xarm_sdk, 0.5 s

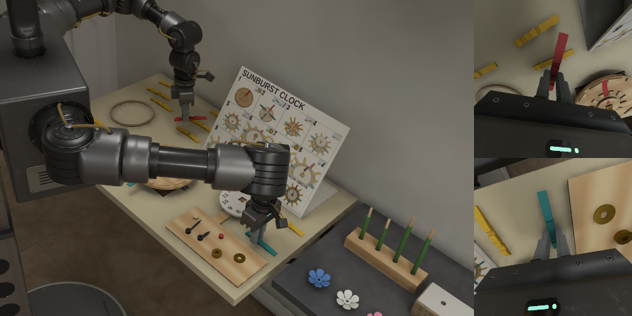R 538 -265 14, 0 0 -100, -94 -34 0, 13. L 532 248 78, 3 -5 -100, -28 -96 4, 13. Base. Camera -76 -1122 1138, 40 66 -63, 89 -44 10
right.set_servo_cartesian([538.2, -264.6, 13.7, -179.9, 0.2, -70.4])
right.set_gripper_position(102)
left.set_servo_cartesian([532.0, 247.7, 78.5, 177.5, -2.7, -15.9])
left.set_gripper_position(102)
base.move(0.0, 0.0, 0.0)

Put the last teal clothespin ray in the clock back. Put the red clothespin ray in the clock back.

right.set_servo_cartesian([538.0, -264.5, 13.9, -179.9, 0.3, -70.4])
right.set_gripper_position(54)
left.set_servo_cartesian([476.1, 125.4, 72.6, 173.3, -0.2, 16.8])
left.set_gripper_position(58)
